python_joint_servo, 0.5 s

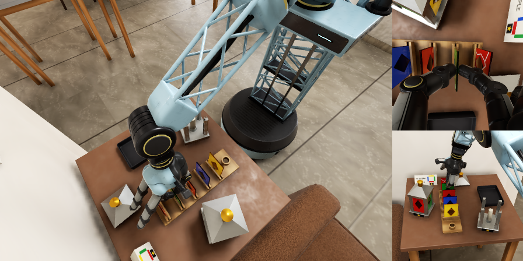R joints -20 62 -22 67 39 51 -10, 929 179 124, 11 20 -97, 99 -8 9, 0, tips 0 -14 176, 30 121 160, 0 9 178, -30 118 163. Torso joints 588. Camera 949 326 718, -31 -39 -87, -76 65 -2
arm.servo_j([-0.342, 1.085, -0.376, 1.167, 0.681, 0.888, -0.179])
arm.gripper.move(0.000)
arm.move_thumb(0.000, -0.014, 0.176)
arm.move_index(0.030, 0.121, 0.160)
arm.move_middle(0.000, 0.009, 0.178)
arm.move_ring(-0.030, 0.118, 0.163)
torso.move(0.588)

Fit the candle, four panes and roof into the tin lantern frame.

arm.servo_j([-0.440, 0.925, -0.511, 1.308, 0.718, 0.882, 0.168])
arm.move_thumb(0.000, -0.011, 0.175)
arm.move_index(0.030, 0.117, 0.163)
arm.move_middle(0.000, 0.004, 0.176)
arm.move_ring(-0.030, 0.117, 0.163)
